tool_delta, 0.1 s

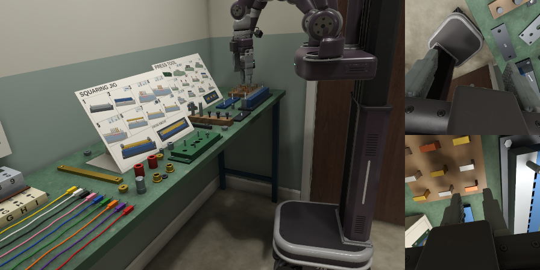R 228 352 1659, 2 100 -1, 86 -3 -51, 30. L 147 201 1167, 1 100 0, -34 0 94, 94. Base. Camera 1263, -3 37 93, 100 8 0

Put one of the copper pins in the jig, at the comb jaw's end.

R501499519500500500500 L500500500 B500500500
